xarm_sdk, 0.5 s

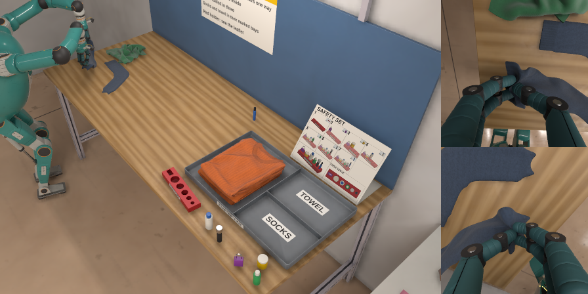R 474 -124 160, 0 1 -100, -65 -76 -1, 0, tips 0 -6 143, 12 6 145, -12 6 145. L 535 159 162, 3 0 -100, 25 -97 0, 0, tips 0 5 142, 12 -6 144, -12 -7 144. Base. Camera 301 -2466 1488, 30 67 -68, 91 -42 -1
right.set_servo_cartesian([473.8, -124.2, 160.1, -179.3, 0.3, -40.9])
right.set_gripper_position(0)
right.move_thumb(0.0, -5.6, 142.6)
right.move_index(11.5, 5.6, 144.6)
right.move_middle(-11.5, 6.3, 144.8)
left.set_servo_cartesian([535.4, 158.5, 162.3, 179.8, -1.5, 14.6])
left.set_gripper_position(0)
left.move_thumb(0.0, 4.7, 141.6)
left.move_index(11.5, -6.0, 144.5)
left.move_middle(-11.5, -6.6, 144.1)
base.move(0.0, 0.0, 0.0)

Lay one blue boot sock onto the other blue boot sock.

right.set_servo_cartesian([521.5, -158.9, 159.2, -177.8, -1.7, -40.5])
right.move_thumb(0.0, 9.4, 134.4)
right.move_index(11.5, -7.2, 138.4)
right.move_middle(-11.5, -6.6, 138.7)
left.set_servo_cartesian([587.6, 123.7, 161.6, 178.2, -5.1, 15.2])
left.move_thumb(0.0, -7.5, 135.1)
left.move_index(11.5, 5.4, 139.2)
left.move_middle(-11.5, 3.7, 139.6)
